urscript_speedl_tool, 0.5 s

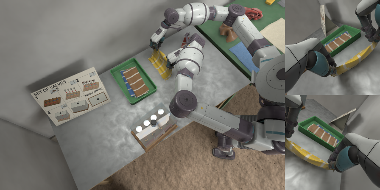R 35 1136 910, -6 100 -5, -83 -8 -55, 0, tips 20 47 154, 30 59 154, 6 61 154. L 132 1135 756, -11 99 2, 92 9 38, 0, tips 20 -47 154, 28 -65 156, 5 -61 154. Base. Camera 1268, -6 91 42, 100 6 0

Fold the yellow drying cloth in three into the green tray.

speedl(in_tool([-0.001, 0.063, -0.085, -0.09, -0.01, -0.01]), a=5) # right
rq_move(255) # right
set_thumb([0.000, 0.000, 0.000]) # right
set_index([0.000, 0.000, 0.000]) # right
set_middle([0.000, 0.000, 0.000]) # right
speedl(in_tool([-0.006, -0.062, -0.086, 0.11, 0.07, 0.00]), a=5) # left
rq_move(254) # left
set_thumb([0.000, 0.000, 0.000]) # left
set_index([0.000, 0.000, 0.000]) # left
set_middle([0.000, 0.000, 0.000]) # left
set_base([0.000, 0.000, 0.000])
